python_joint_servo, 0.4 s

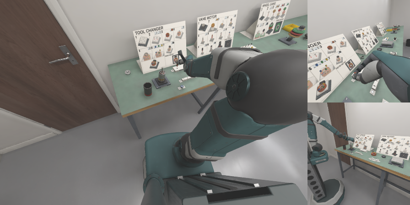R joints 10 -2 135 -12 64, 571 -53 1039, 64 43 -63, 56 -83 0, 0, tips 15 39 124, 17 52 126, 7 44 63. Torso joints 546. Base. Camera 8 166 1483, 52 -5 -85, -10 -99 0
arm.servo_j([0.176, -0.038, 2.349, -0.214, 1.113])
arm.gripper.move(0.000)
arm.move_thumb(0.015, 0.039, 0.124)
arm.move_index(0.017, 0.052, 0.126)
arm.move_middle(0.007, 0.044, 0.063)
torso.move(0.546)
base.move(0.000, 0.000, 0.000)

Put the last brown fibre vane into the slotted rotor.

arm.servo_j([-0.005, -0.069, 2.293, -0.127, 1.120])
arm.move_thumb(0.016, 0.046, 0.122)
arm.move_index(0.018, 0.043, 0.123)
arm.move_middle(0.007, 0.045, 0.063)
